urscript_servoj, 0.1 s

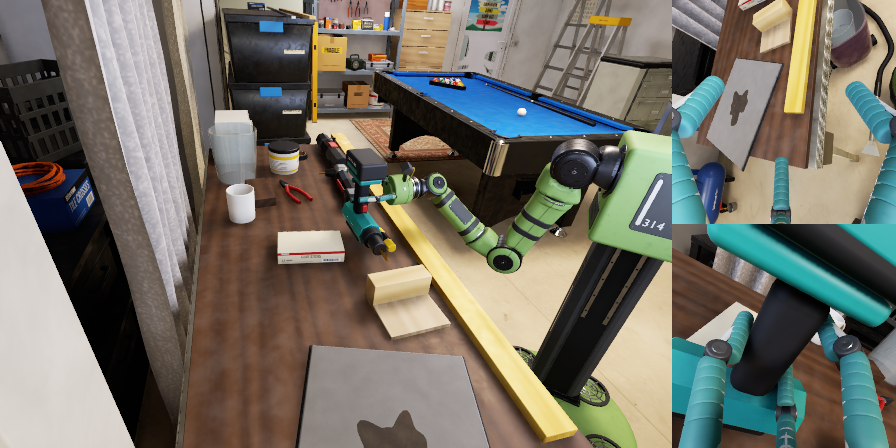R joints -2 9 88 120 62 -55 78, 246 -677 144, 75 -66 1, -33 -36 87, 57. L joints 76 30 -43 80 -61 89 -62, 496 32 280, -19 -85 -49, -92 33 -22, 102. Torso joints 633. Camera 1042 -301 581, -75 -41 -52, -51 86 5
servoj([-0.0433, 0.1548, 1.5370, 2.0889, 1.0834, -0.9686, 1.3534]) # right
rq_move(112) # right
servoj([1.3202, 0.5300, -0.7430, 1.4047, -1.0596, 1.5606, -1.0810]) # left
rq_move(0) # left
set_torso([0.633])

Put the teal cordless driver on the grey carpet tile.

servoj([-0.0410, 0.1484, 1.5456, 2.1137, 1.0857, -0.9767, 1.3872]) # right
rq_move(175) # right
servoj([1.3145, 0.5385, -0.7385, 1.4123, -1.0556, 1.5609, -1.0829]) # left
